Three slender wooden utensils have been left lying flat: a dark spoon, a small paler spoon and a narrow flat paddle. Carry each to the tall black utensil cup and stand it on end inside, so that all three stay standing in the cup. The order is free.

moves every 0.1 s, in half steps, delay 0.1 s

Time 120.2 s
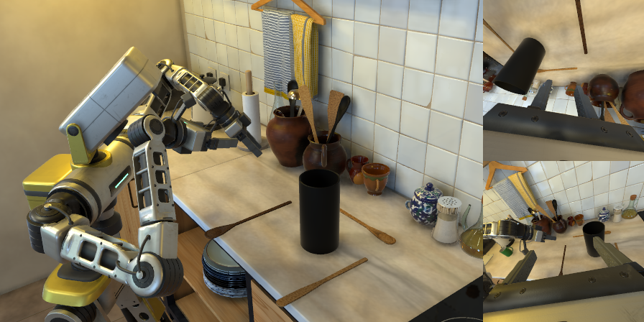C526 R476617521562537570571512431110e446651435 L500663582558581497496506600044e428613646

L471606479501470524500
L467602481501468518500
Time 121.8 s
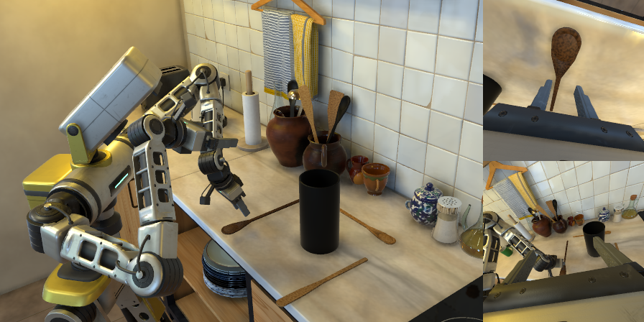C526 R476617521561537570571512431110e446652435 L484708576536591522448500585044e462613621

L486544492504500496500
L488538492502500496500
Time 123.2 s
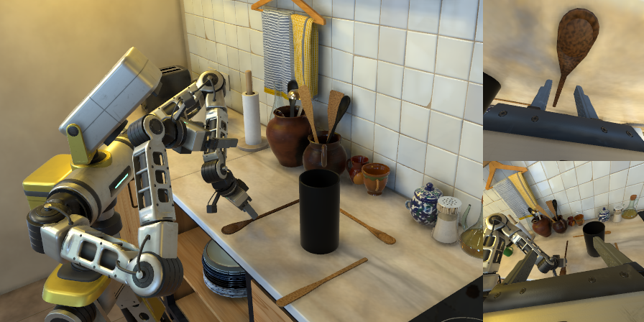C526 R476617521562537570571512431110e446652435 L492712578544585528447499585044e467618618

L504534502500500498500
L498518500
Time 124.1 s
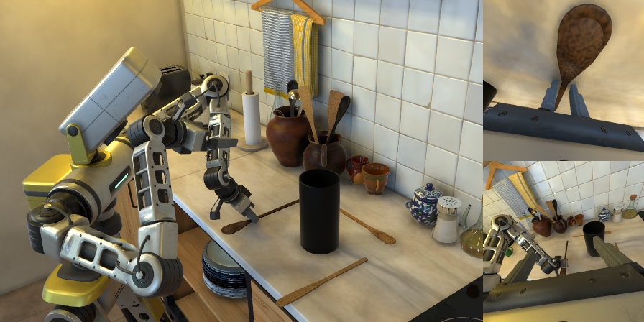C526 R476617521562537570571512431110e446652435 L493716578545585528447500585013e469621616

hold
hold
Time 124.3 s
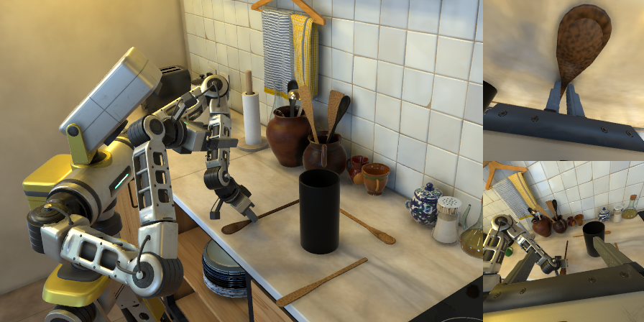C526 R476617521561537570571512431110e446652435 L493716578545585528447500585013e469621616

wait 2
L506480488498492496500
L515454472494484490500
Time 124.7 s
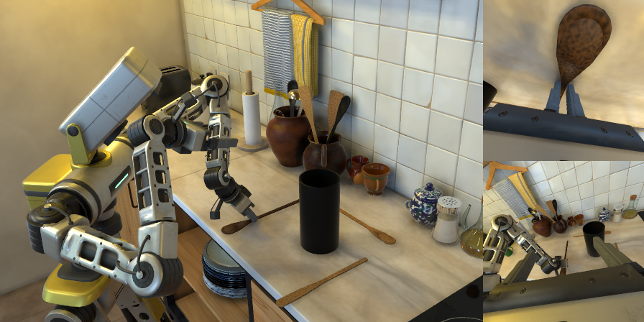C526 R476617521561537570571512431110e446651435 L493716578545585528447500585013e469621616

L523426461491476482500
L527406459485470478500e488462486
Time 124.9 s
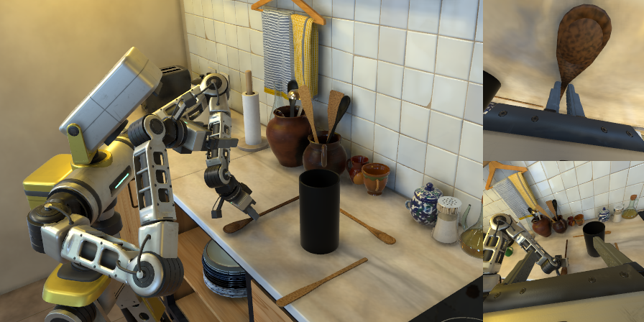C526 R476617521561537570571512431110e447652435 L494711575546584529442504582013e469619614

L533392461479466475500e480462497
L539386467475462475500e476462505
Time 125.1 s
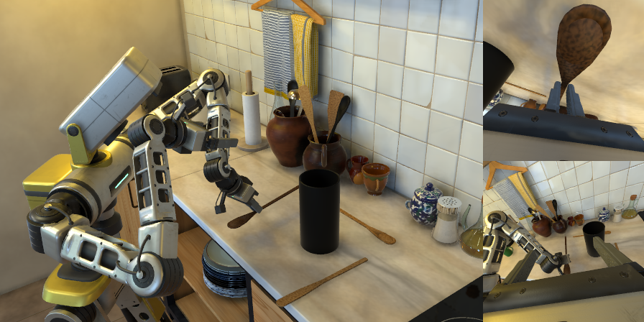C526 R476617521561537570571512431110e447651435 L497701570550581530434514574013e468614613

L541384475471460475500
L543382481467460475500
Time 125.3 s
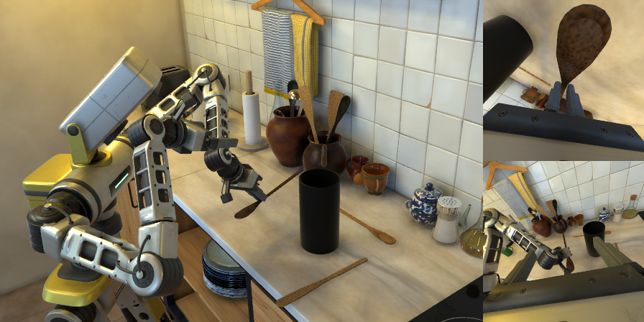C526 R476617521561537570571512431110e446651435 L502688566553579529426527562013e465610613

L544382487463460477500
L544382491461460477500e472480517
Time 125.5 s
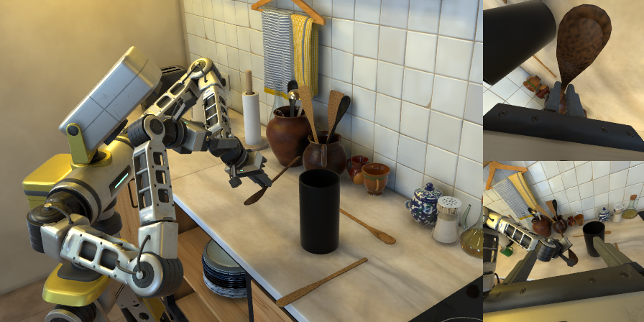C526 R476617521561537570571512431110e446651435 L506675564556578528421541545013e461606615

L544382495461460479500e476484515
L544384497459460479500e480484509
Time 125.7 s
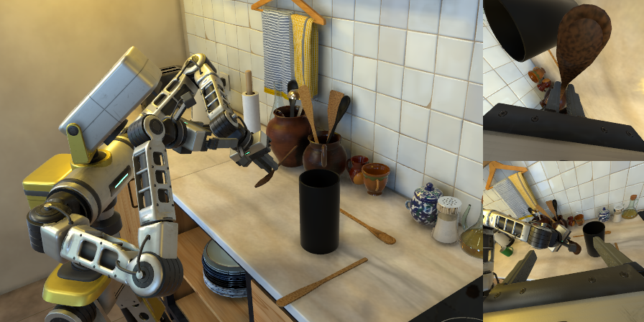C526 R476617521561537570571512431110e446652435 L511662563559577525419553526013e458603617

L546384495455460479500e482484503
L546388495453462481500e486484498
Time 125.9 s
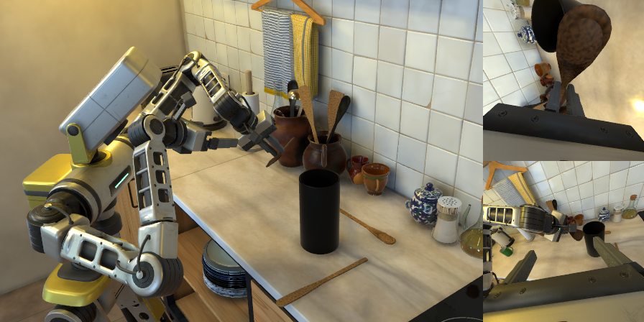C526 R476617521561537570571512431110e446651435 L516649563561576522421562504013e456601618

L546396491450462483500e492484490
L544404487450462483500e498486484
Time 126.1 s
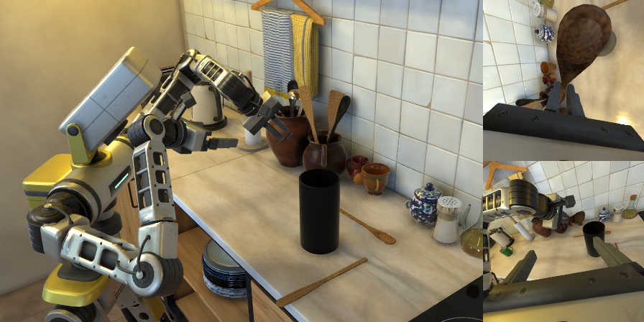C526 R476617521561537570571512431110e446652435 L521636562563575517427566480013e454600617

L542414483450466483500
L543424477448468485500
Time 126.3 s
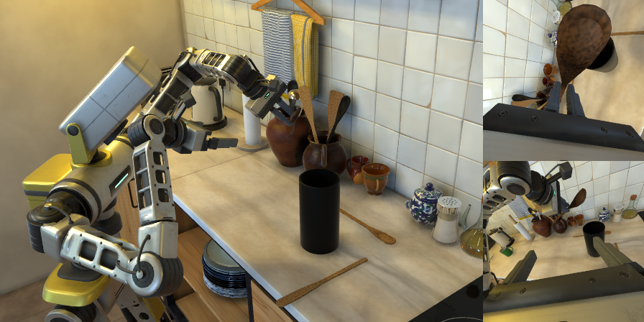C526 R476617521561537570571512431110e446651435 L526626561566574512436564457013e454598616

L543436473446470487500
L539448467446474489500
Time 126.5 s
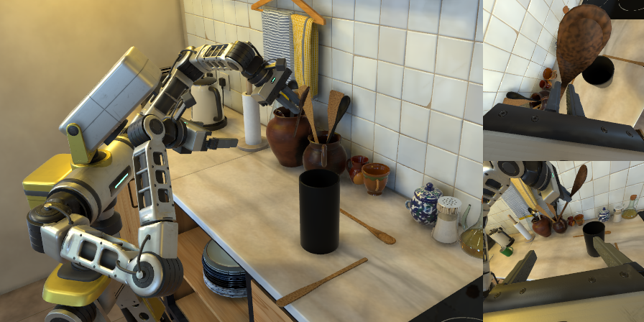C526 R476617521562537570571512431110e446651435 L531617559569572506446557438013e454597613

L537460465444476490500
L535468461444478492500
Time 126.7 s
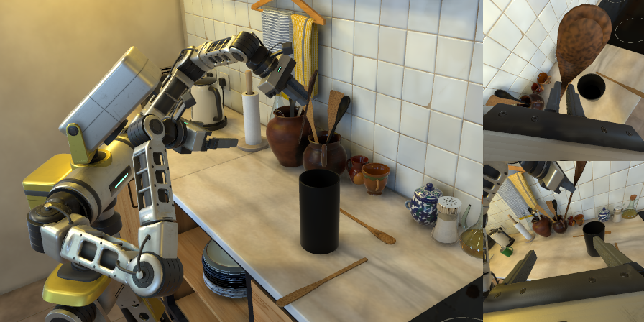C526 R476617521562537570571512431110e446651435 L535611555571570499456544422013e455596611

L531480461448482495500
L525488461454488497500
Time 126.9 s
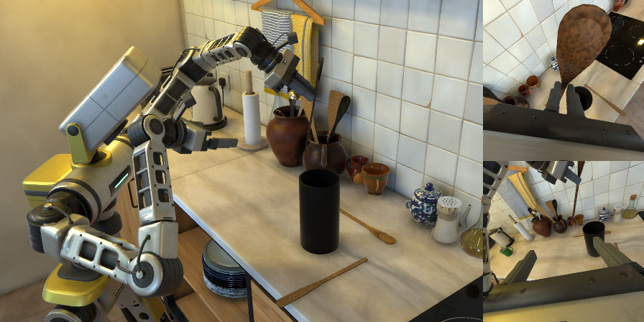C526 R476617521562537570571512431110e446651435 L538608552573568492462531413013e457597609

L517494468466492499500
L511498480476494499500
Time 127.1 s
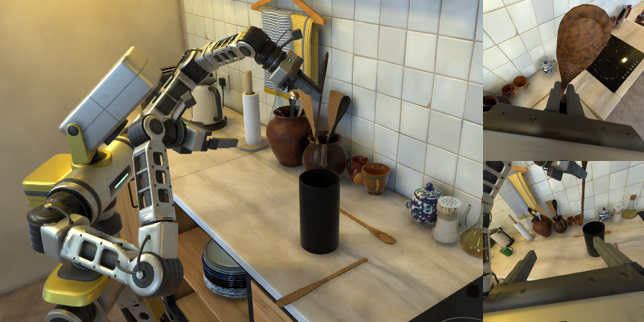C526 R476617521562537570571512431110e446651435 L542606546575564482469510405013e458598608

L506500490488498500500
hold
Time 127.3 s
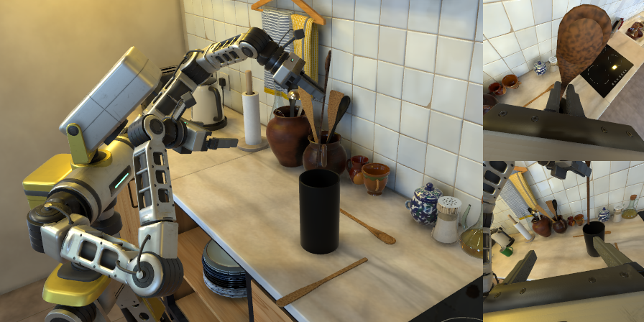C526 R476617521561537570571512431110e446651435 L543606544576562478471501404013e459598608

hold
hold
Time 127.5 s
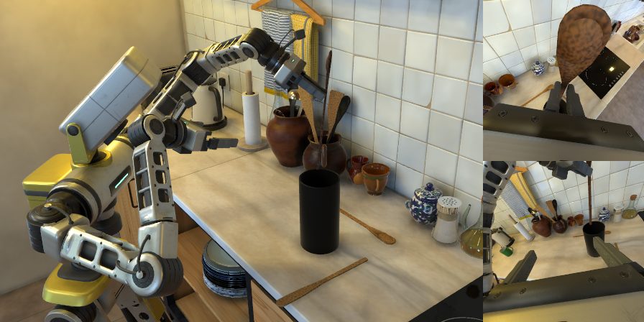C526 R476617521561537570571512431110e446651435 L544606544576561477471500404013e459598608

L498524500e506514512
L498548502
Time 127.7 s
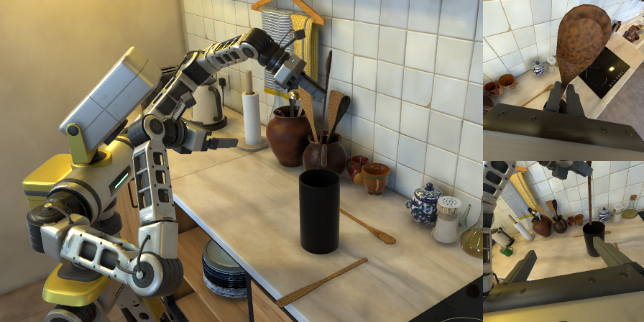C526 R476617521561537570571512431110e446651435 L544606544576561477471500404013e459598608

L500570506
L500588506500500502500
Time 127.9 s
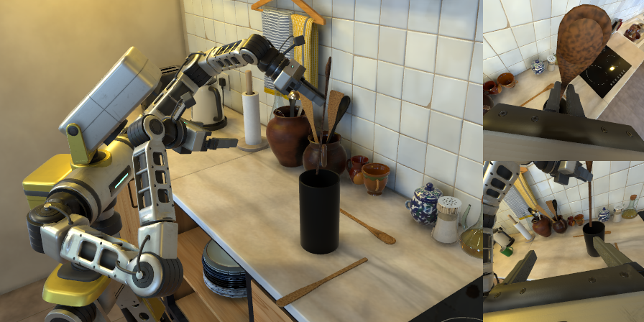C526 R476617521561537570571512431110e446652435 L543611544576561478471500404013e460601610

L500600504502500504500
L502604502502502506500
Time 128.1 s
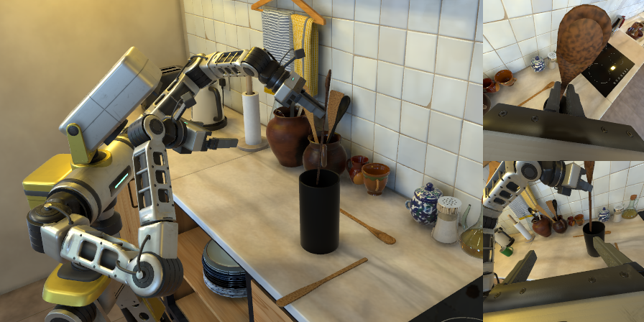C526 R476617521561537570571512431110e446652435 L543621544576561478471500404013e460604613

L504604498504502506500e518532510
L504600496506502508500e522532501
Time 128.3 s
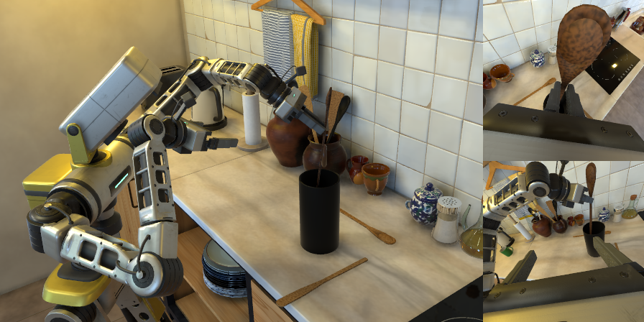C526 R476617521561537570571512431110e446652435 L544632545574563478471500404013e461606615

L504594492506504510500
L504586492506504510500
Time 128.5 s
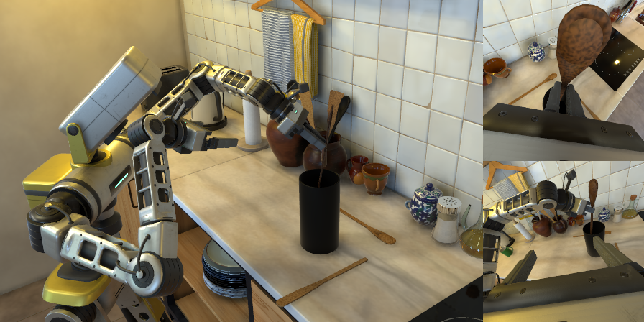C526 R476617521561537570571512431110e446651435 L544643544572566479470502405013e464610616

L504572494506502508500
L504560496504502506500
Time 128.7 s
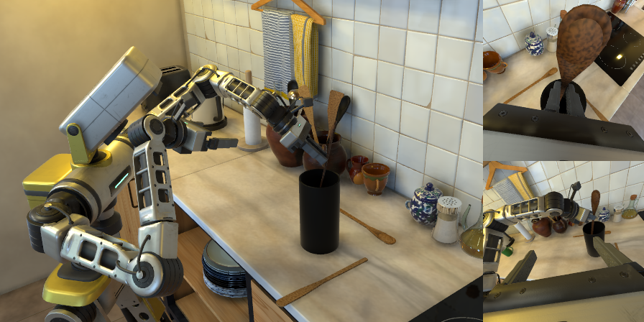C526 R476617521561537570571512431110e446651435 L545653543569569479469502405013e466613615

L502544496
L500532498
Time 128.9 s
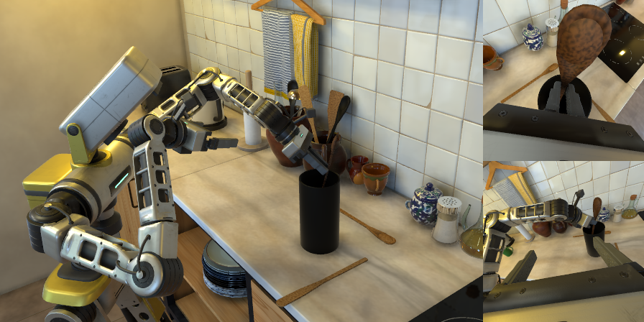C526 R476617521561537570571512431110e446651435 L545660543567571480468503405013e467614613

L500514500
L500504500502500500500
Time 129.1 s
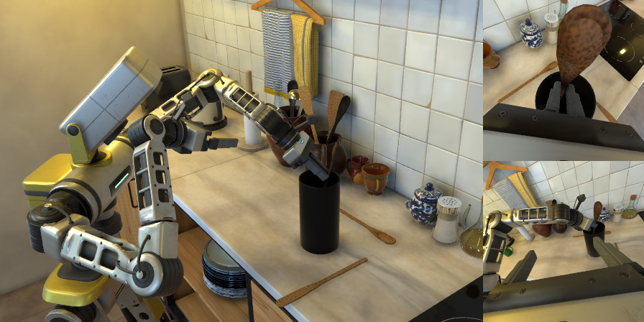C526 R476617521561537570571512431110e446651435 L545664543567571479468503405013e468615613

hold
L500502502
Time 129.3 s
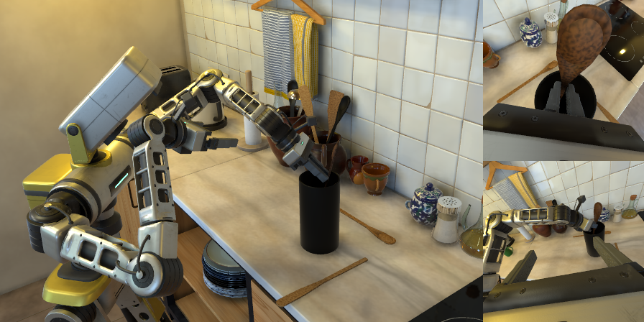C526 R476617521561537570571512431110e446651435 L545664542567571480468503405013e468615613

L500502502500500500511
hold
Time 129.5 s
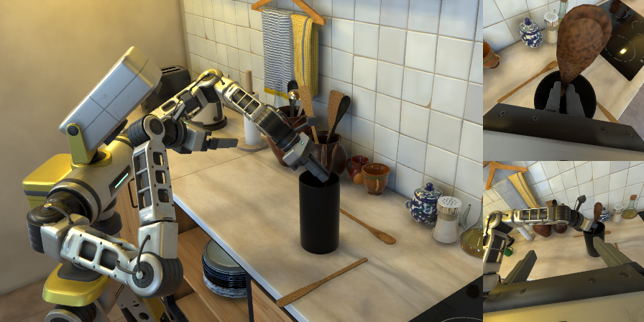C526 R476617521561537570571512431110e446651435 L545664542567571480468504405013e468615613

hold
hold
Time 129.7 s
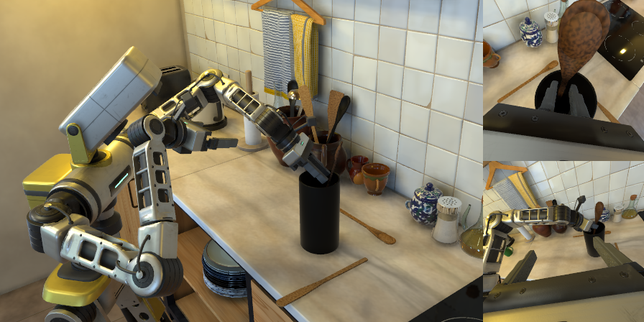C526 R476617521561537570571512431110e446652435 L545664543567571480468504405024e468615613

hold
hold
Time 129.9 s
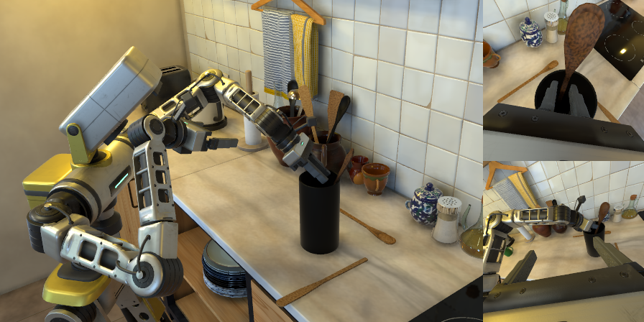C526 R476617521561537570571512431110e446652435 L545664543567571480468504405024e468615613

hold
Le496486494
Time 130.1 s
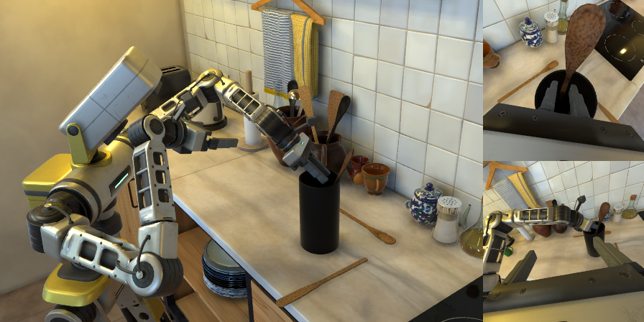C526 R476617521561537570571512431110e446651435 L545664543567571480468504405024e468615613

Le490470486
Le489464482
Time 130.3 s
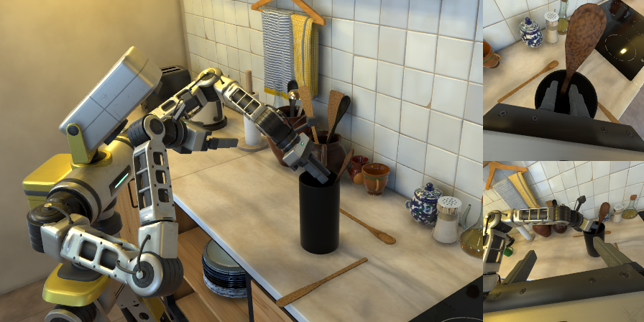C526 R476617521561537570571512431110e446651435 L545664543567571480468504405024e468614613

Le489466482
L492490504498498500500
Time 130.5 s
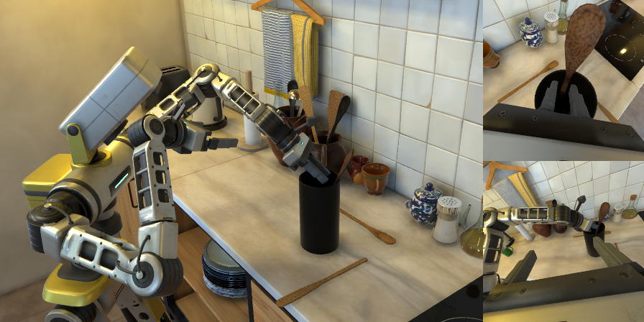C526 R476617521561537570571512431110e446652435 L545664543567571480468504405024e467610611

L476472507496496502500
L455456519492492504500
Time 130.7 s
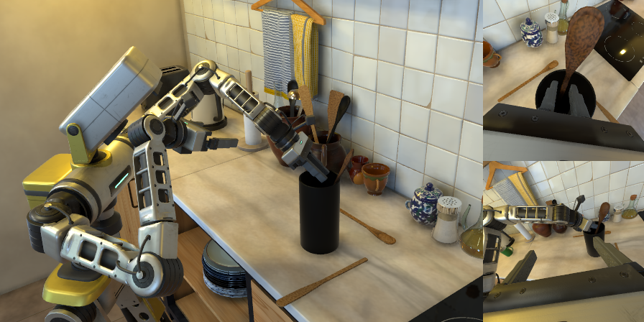C526 R476617521561537570571512431110e446651435 L544663543567571480469503405024e465607610

L439450530488488504500
L431464548482482505500
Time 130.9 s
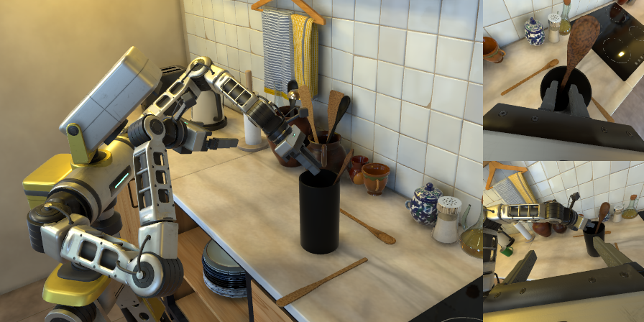C526 R476617521561537570571512431110e446652435 L538657546567571479472499404024e462605614

L430492570478474505500
L434516586476468505500
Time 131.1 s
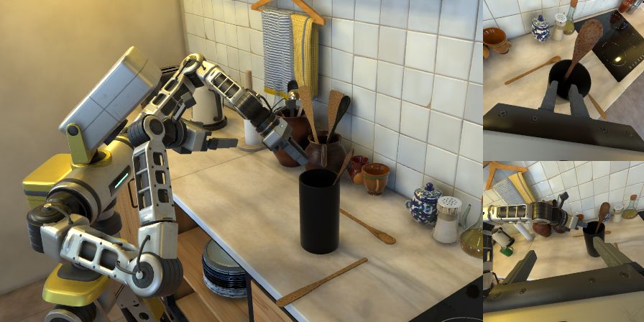C526 R476617521561537570571512431110e446652435 L532654550567571479477493403024e456604621

L437532592474466505500e443562592
L441542594474466505500e443586592
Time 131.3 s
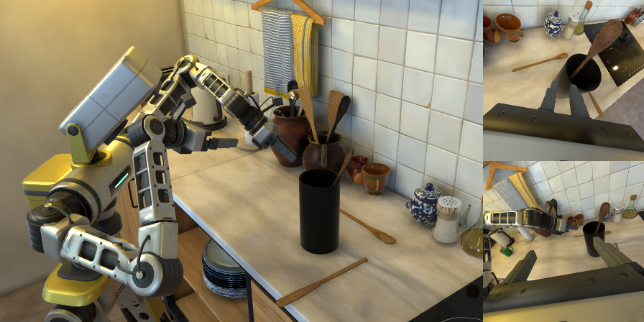C526 R476617521561537570571512431110e446652435 L523656561569570481492481402024e450608630

L443550596474464503500
L448554589470464505500
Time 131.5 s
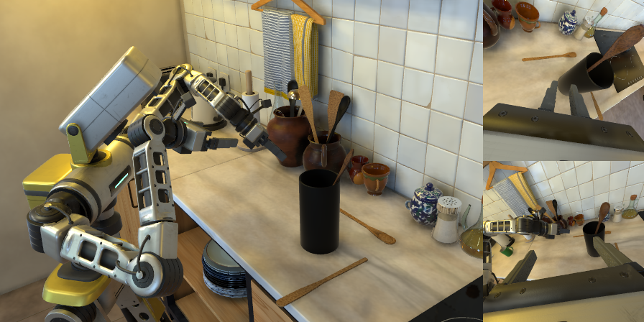C526 R476617521561537570571512431110e446652435 L517661572570569483505471404024e443617641

L454556575464466507500
L460558565460468507500
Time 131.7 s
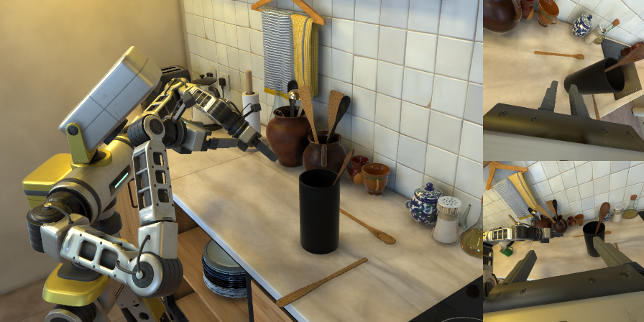C526 R476617521561537570571512431110e446652435 L511667581571568483518460410024e436631649

L469560547454470511500
L477562529446472516500
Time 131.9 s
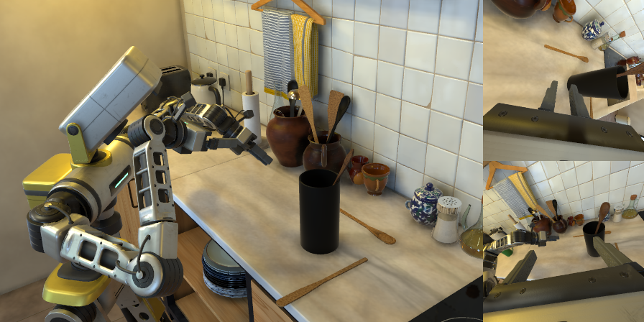C526 R476617521561537570571512431110e446652435 L507673587571567480529446421024e428649654

L488560508443476520500
L498554488443480524500e472546491
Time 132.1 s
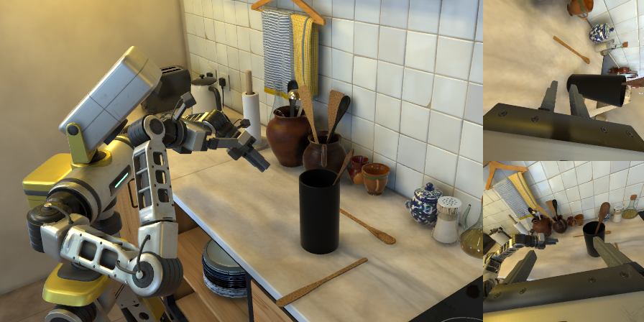C526 R476617521561537570571512431110e446651435 L505680590569567473540433438024e420664653

L509550470445484530500e500508498
L519546463449486535500
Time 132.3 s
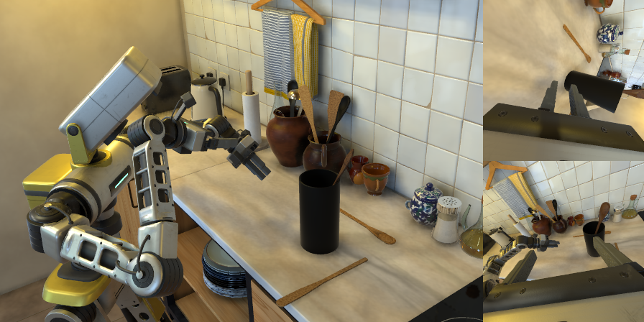C526 R476617521561537570571512431110e446652435 L505686587564567463551426456024e417670652

L529536465457486535500
L535530471463486533500
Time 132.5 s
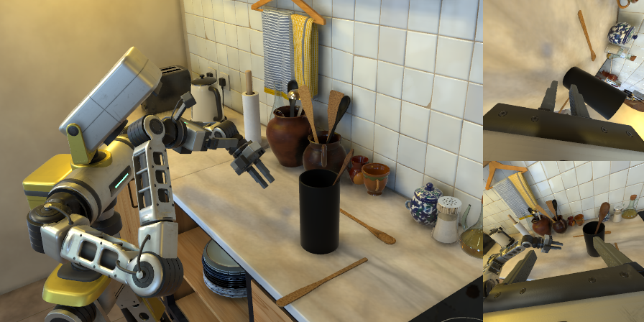C526 R476617521562537570571512431110e446651435 L508691583557567453563427473024e419669652

L535524481471486529500e546448501
L532516495481486521500e536484493
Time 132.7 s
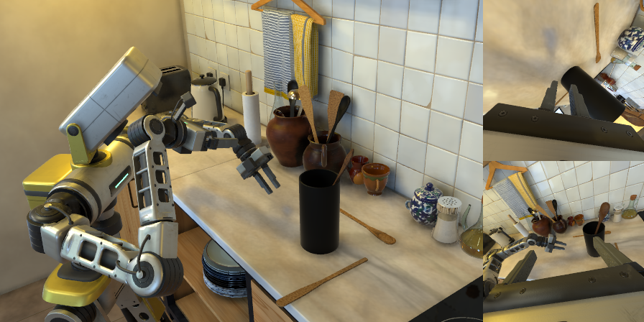C526 R476617521562537570571512431110e446651435 L512694580552568448573433486024e425662653

L532512499488486518500e528530485
L530512495488488518500e529556477
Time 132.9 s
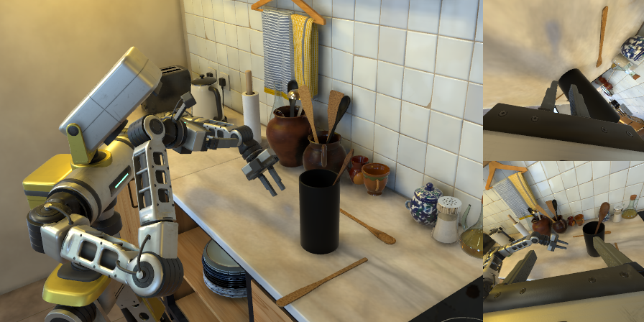C526 R476617521562537570571512431110e446651435 L515695580549568446579438494024e429660652

L530512493488490516500e529564471
L544516495485482522500e541564459
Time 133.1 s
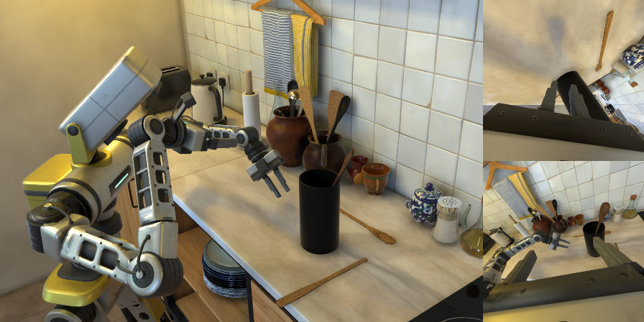C526 R476617521562537570571512431110e446651435 L518697579547569445583444500024e432666650

L570520498483472534500
L590520500481466537500
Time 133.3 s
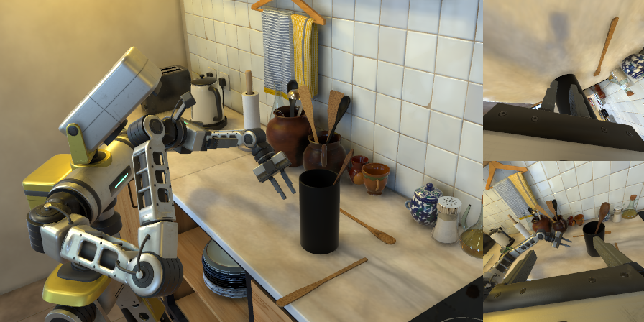C526 R476617521562537570571512431110e446651435 L524699579544570444588453510024e436673645

L598518503483462536500
L598516507487462534500
